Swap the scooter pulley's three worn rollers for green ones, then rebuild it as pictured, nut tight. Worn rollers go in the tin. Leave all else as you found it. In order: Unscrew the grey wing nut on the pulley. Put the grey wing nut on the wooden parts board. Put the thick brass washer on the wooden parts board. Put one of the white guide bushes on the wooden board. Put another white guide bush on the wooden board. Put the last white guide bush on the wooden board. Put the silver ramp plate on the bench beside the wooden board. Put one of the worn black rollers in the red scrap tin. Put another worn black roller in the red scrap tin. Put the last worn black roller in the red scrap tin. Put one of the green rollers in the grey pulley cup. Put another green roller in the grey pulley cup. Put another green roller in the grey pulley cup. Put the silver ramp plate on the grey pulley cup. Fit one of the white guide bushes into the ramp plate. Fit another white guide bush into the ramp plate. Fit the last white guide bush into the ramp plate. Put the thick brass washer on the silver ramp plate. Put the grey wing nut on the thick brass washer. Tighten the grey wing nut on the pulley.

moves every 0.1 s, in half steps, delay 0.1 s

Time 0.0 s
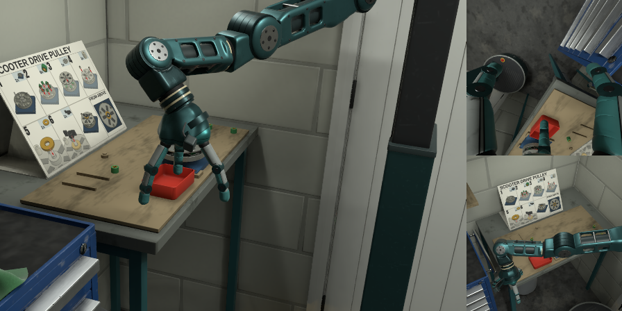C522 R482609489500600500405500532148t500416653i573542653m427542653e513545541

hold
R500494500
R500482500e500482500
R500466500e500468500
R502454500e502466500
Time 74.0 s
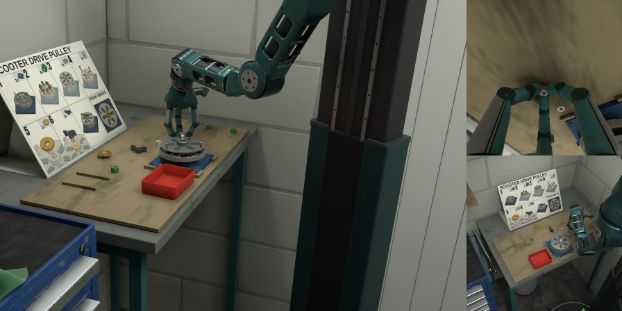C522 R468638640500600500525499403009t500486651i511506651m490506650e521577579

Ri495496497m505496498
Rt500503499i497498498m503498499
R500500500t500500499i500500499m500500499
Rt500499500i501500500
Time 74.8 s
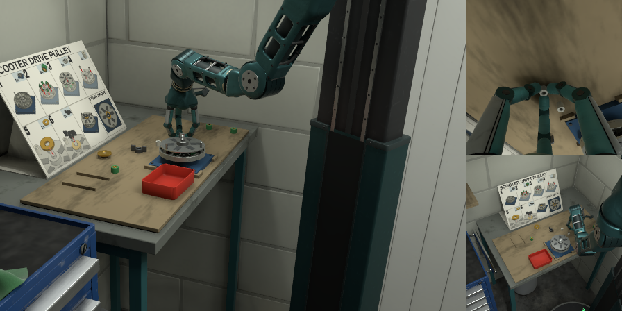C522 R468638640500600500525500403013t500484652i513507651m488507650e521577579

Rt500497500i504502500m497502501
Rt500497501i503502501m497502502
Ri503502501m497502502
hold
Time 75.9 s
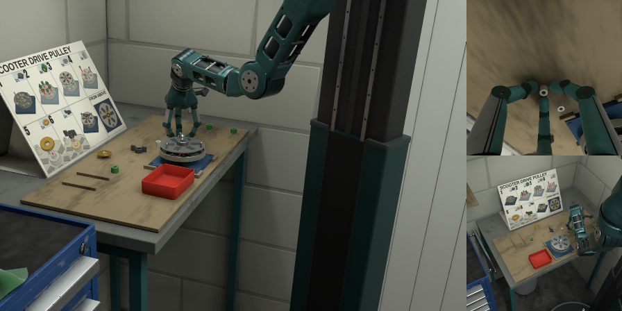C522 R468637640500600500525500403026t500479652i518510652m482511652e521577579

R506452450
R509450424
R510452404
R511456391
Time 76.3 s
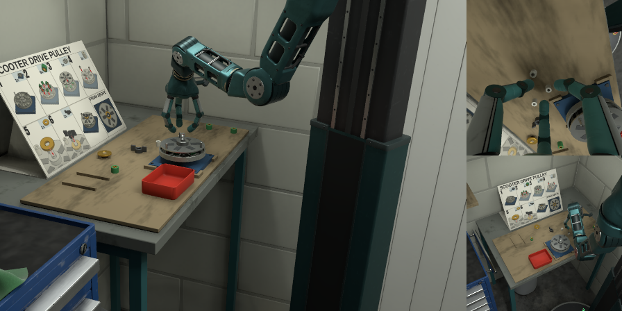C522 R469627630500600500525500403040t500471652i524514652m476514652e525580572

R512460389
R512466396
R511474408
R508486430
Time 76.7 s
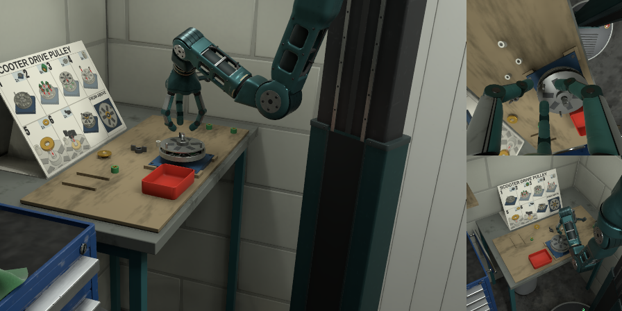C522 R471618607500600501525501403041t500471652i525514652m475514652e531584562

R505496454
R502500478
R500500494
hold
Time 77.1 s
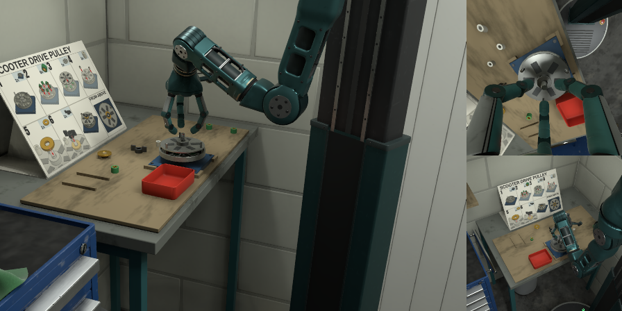C522 R473616596500600500525500403041t500471652i525514652m475514652e534585558

hold
hold
hold
hold
R500516500
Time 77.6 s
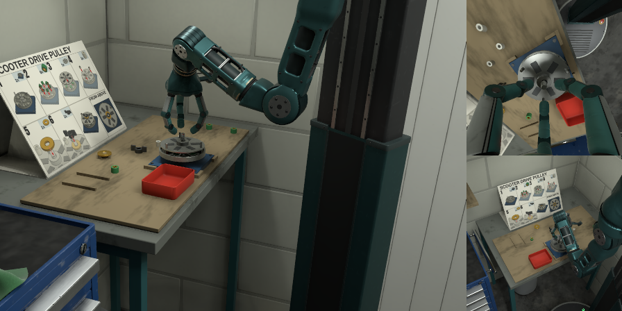C522 R473616596500600500525500403041t500471652i525514652m475514652e534585558

R500530500
R502534500
R502530500
R500522500
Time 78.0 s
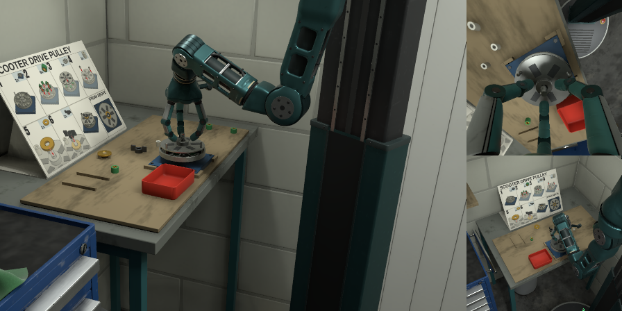C522 R473622596500600500525499403041t500471652i525514652m475514652e536585558

R500516500
R500510500
hold
Rt500502500i498499500m502499500
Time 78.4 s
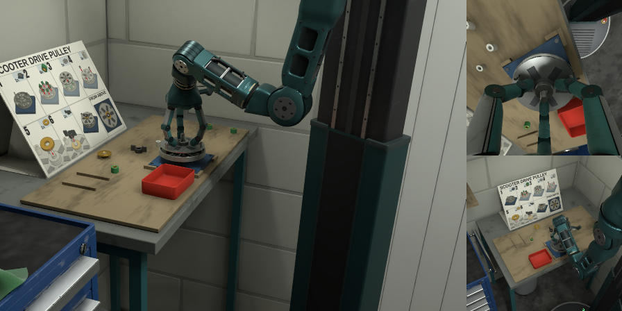C522 R473625596500600500525500403041t500471652i525514652m475514652e537585557

Rt500508500i494496500m507496500
Rt500511500i490494500m510494500
Rt500511500i490494500m510494500
Rt500504498i494496497m506497497
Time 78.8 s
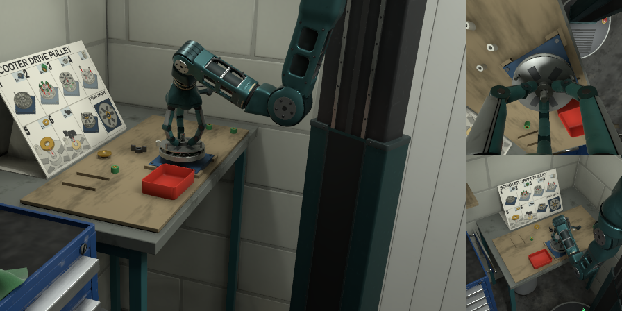C522 R473625596500600500525500403028t500478653i520511653m481511653e537585557

Rt500505496i492496495m507496495
Ri492495495m508496495
Rt500507497i491495496
Ri490494496m509495496
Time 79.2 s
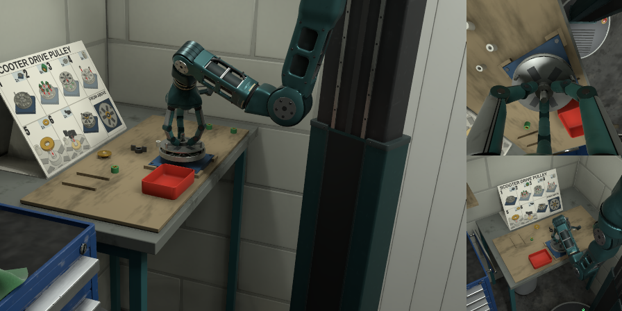C522 R473625596500600500525500403026t500479651i519511652m482510652e537585557

Rt500508497i489494495m510494495
Rt500509496i488493494m511494494
R500496500i487492494m512493494
R500488500t500510495i486492493m513492493
R500476500
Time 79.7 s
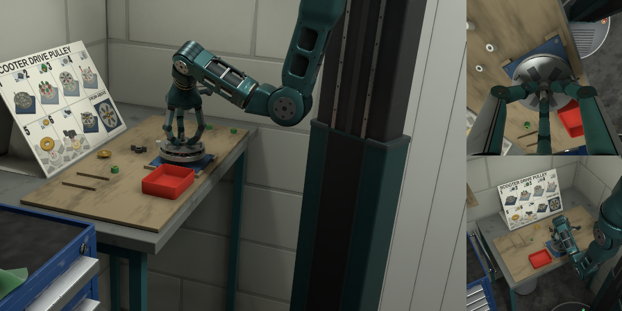C522 R473625596500600500525500403026t500479651i519511652m482510651e537585557

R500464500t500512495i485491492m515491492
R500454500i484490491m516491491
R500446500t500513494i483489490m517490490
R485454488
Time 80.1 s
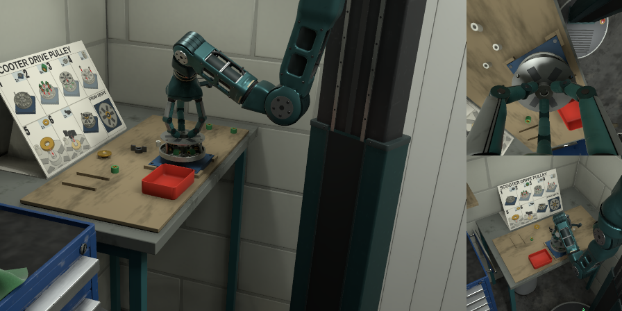C522 R473618596500600500525500403025t500479651i519511651m482510651e535585558

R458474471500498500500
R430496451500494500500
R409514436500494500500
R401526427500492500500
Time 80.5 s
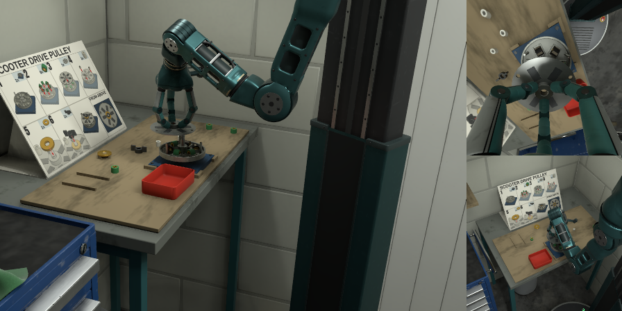C522 R465612591500600500527500404025t500479651i518510651m482510651e527583558

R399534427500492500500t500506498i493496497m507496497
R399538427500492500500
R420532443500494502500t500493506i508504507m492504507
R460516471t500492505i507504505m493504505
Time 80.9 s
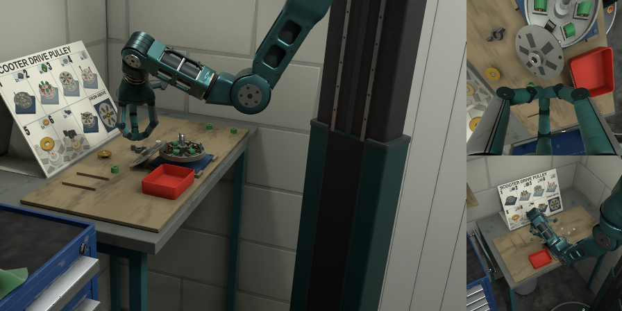C522 R443619575501600501533500405000t500491647i506504646m494504646e512577554

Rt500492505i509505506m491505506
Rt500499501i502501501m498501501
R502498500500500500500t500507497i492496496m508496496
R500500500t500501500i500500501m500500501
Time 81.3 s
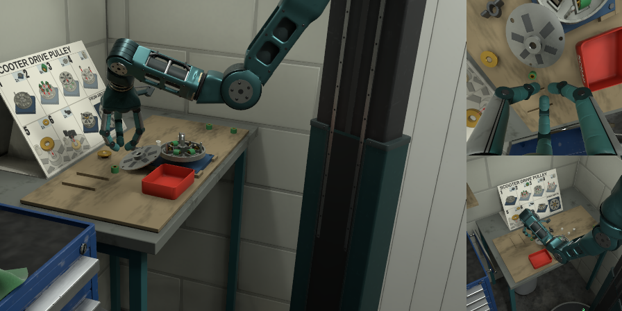C522 R438621571500600500534500406016t500483652i514508652m486508652e509575553

R501504513502496490500t500497501i503502502m497502502
R505508530505490479500t500489502i511506503m489506503
R508512550506486467500t500487501i512507501m488507501
R514518566508482459500t500489500i511506500m489506500
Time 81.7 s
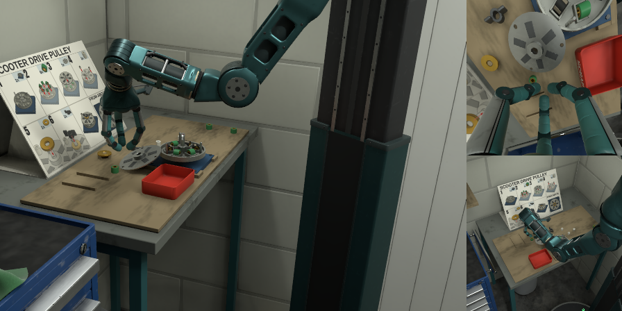C522 R438622574508600503537500407018t500482652i515509652m485509652e506574554

R514516559508482461500
R510510544507486471500
R504504524504492484500
hold
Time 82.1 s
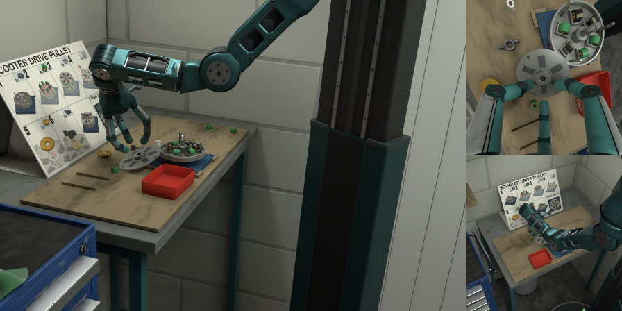C522 R442625586534593510547493412041t500471652i525514652m475514652e496567558

hold
R502500499502500500500
hold
hold
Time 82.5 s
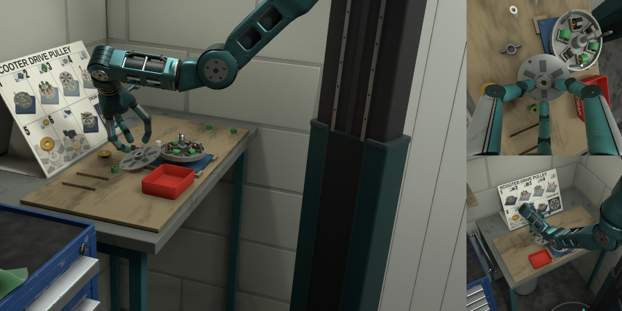C522 R442625587536593512548492413042t500471652i525515652m475515652e495566558

hold
R504514501
R509528504500500498500
R511530505
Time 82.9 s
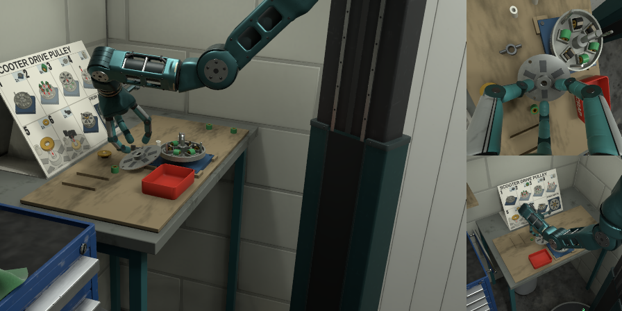C522 R442626587536593512548493412042t500471652i526515652m474515652e496566558

R510526502
R508522502
R506514501
R504506501
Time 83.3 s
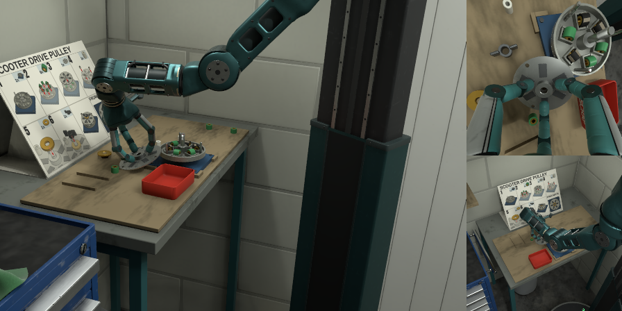C522 R445632588537592512548492412042t500471652i526515652m474515652e496567558

hold
R500502500
Rt500502500i498499500m502499500
Rt500508500i493496500m506496500
Rt500511500i490494500m509495500
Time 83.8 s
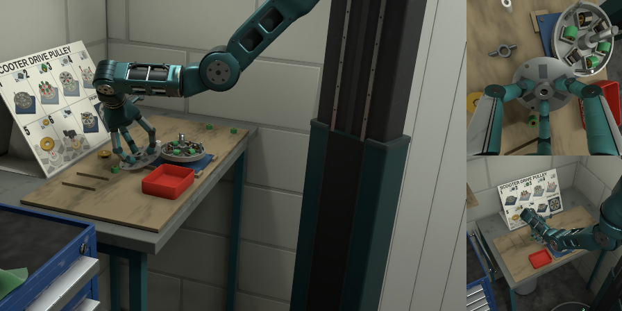C522 R445633588537592512548492412041t500471652i525515652m475515652e497567558

Rt500511500i490494500m510494500
Rt500502499i497498499m503498499
Rt500507495i490494494m509495494
Rt500513492i483490489m516491489
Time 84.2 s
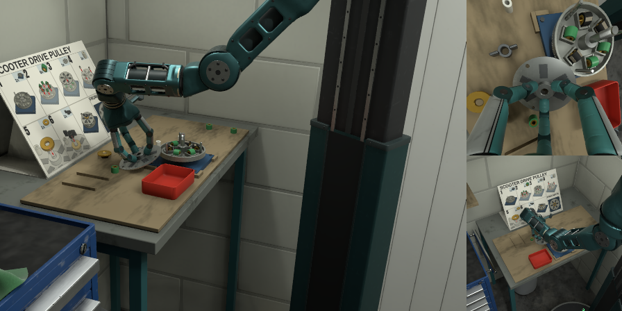C522 R445632588537592512548492412027t500479653i519511653m481511653e497567558

Rt500515492i482490489m517490489
Ri483490490m516490491
Rt500513494
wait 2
R500492500
R500484500
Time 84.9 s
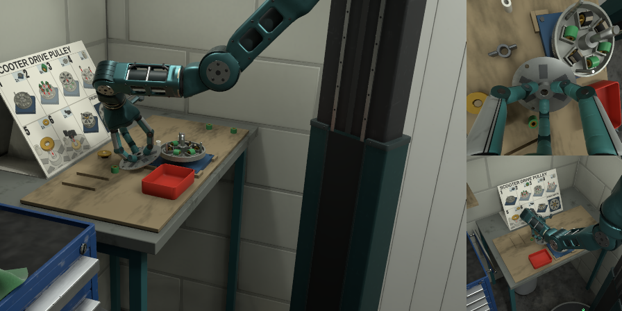C522 R445633588537592512548492412025t500479651i518510651m482511651e497567558

R500474500
R499468496500500502500
R481466477498500510500
R460472453494500517500
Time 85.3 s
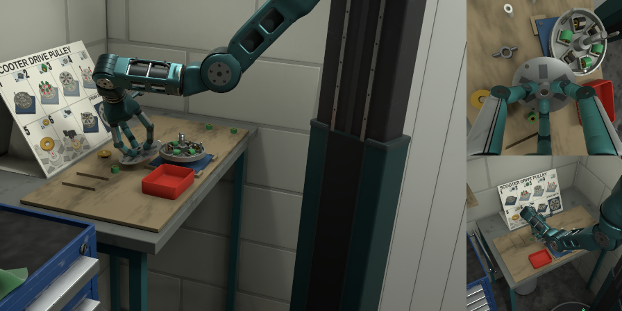C522 R445628588536593512548493412025t500479651i518510651m482511651e498568558

R440486427492498525500
R426500411490498531500
R421514406490498532500
R426522411490500531500
